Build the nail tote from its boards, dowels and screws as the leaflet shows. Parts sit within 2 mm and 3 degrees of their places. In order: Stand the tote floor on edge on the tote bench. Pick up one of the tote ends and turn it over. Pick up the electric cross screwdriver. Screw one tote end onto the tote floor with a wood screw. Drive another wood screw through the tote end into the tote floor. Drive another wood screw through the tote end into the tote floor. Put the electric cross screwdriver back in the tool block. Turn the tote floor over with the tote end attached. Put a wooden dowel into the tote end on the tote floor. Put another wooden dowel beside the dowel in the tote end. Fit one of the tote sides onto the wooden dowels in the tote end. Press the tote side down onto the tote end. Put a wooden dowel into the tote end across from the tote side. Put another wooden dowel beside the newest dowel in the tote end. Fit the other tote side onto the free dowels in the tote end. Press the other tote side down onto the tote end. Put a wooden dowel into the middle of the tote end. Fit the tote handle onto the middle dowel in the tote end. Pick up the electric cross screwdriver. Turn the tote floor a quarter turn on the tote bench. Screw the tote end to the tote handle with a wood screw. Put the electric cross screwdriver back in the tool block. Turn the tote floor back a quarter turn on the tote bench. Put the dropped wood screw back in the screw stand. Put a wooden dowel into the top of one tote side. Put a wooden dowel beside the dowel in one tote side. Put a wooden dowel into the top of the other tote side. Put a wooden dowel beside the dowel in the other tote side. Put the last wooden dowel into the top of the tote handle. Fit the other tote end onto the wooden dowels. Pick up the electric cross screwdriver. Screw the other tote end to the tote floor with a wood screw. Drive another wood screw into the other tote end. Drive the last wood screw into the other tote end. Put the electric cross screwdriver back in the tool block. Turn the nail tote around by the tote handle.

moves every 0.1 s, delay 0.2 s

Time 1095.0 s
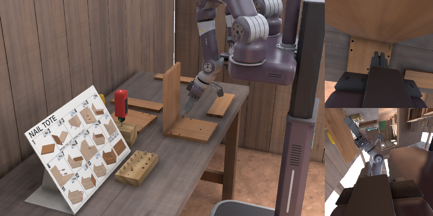C525 R565669716465500406594502465049e580602784 L525708690460591514535501594006e546587692

L503519506
L500514501
L500508499
hold
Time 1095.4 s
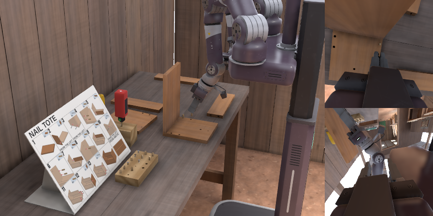C525 R565669716465500406594502465049e580602784 L528716696461591514535501594006e548594695

L501500499
hold
hold
hold
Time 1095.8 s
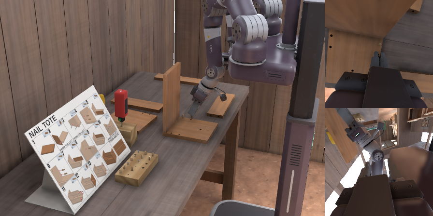C525 R565669716465500406594502465049e580602784 L528717696461591514535501594006e548595695

hold
hold
L500500498
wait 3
L499500500
L498501501
L498502500
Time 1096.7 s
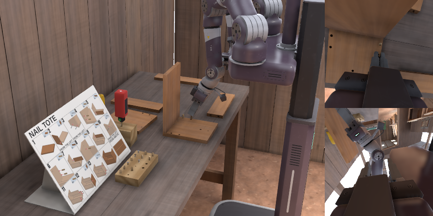C525 R565669716465500406594502465049e580602784 L528717696461591514535501594006e548596695

L499503499
L500503499
L501503499
hold
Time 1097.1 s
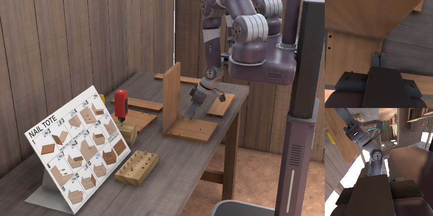C525 R565669716465500406594502465049e580602784 L527718696461591514535501594006e547597695

hold
L500502500
L500505500
L500506500
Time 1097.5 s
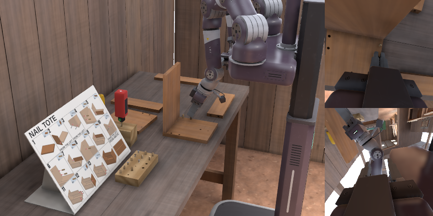C525 R565669716465500406594502465049e580602784 L527719696461591514535500594006e547598695

L500507500500500500500
hold
hold
L501502500
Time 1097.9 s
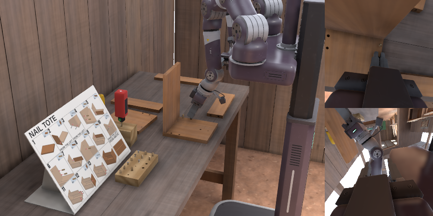C525 R565669716465500406594502465049e580602784 L527720696460590514535501594006e547599696

L500501500500500499510
L500500500500500499508
hold
hold
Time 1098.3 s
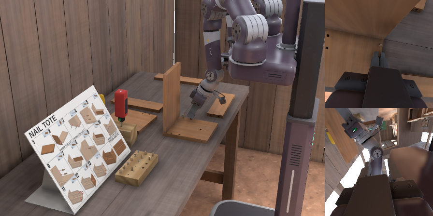C525 R565669716465500406594502465049e580602784 L527721696460591514535501594015e547599696

L501498498
L502492498
L503486497501500500500
L502487498
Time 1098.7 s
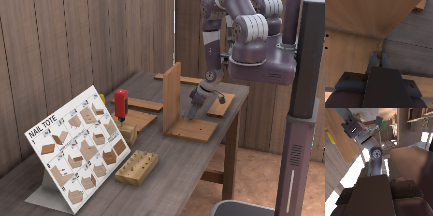C525 R565669716465500406594502465049e580602784 L527720696461591514535501594014e547598696

L501491498
hold
hold
hold
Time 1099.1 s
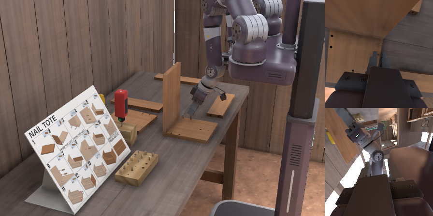C525 R565669716465500406594502465049e580602784 L528716696461591515535500594014e548594695

L500499499500500500486
hold
hold
hold
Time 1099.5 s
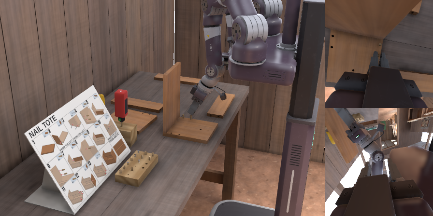C525 R565669716465500406594502465049e580602784 L528716696461591515535500594000e548594695

L501502499
L501505499
L501507499
L500507499
L500507499
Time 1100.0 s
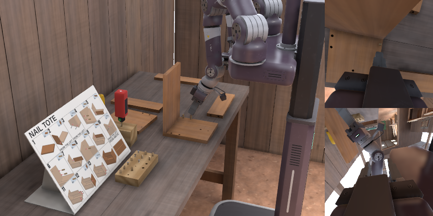C525 R565669716465500406594502465049e580602784 L528717696461591514535500594000e548596695

L500507499
L500508499
hold
hold
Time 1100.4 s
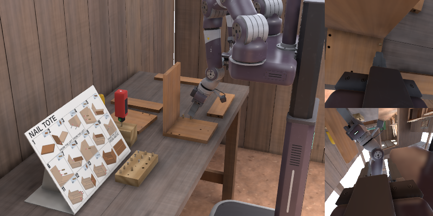C525 R565669715465500406594502465049e580602784 L528719696460590515535500594000e548598695

L500508499
L500510499
hold
hold
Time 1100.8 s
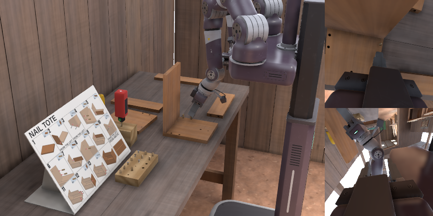C525 R565669715465500406594502465049e580602784 L528719696459590515535500594000e548598696

hold
R493502500502503500503 L500509499
R486506501505506500509 L500508499500500499510
R476513502510510500500 L500507499500501499506
R467519504515513499506 L500505499
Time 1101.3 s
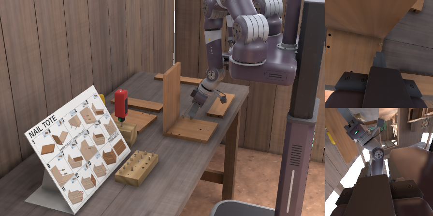C525 R564670716463502407593503463058e579601784 L528719696459590515535500594000e548598696

R464525507519515497500 L499500499
R468529509522515496507 L499499499500500499500
R475531511523513494500 L499497499
R482533512524510492507 L499495499
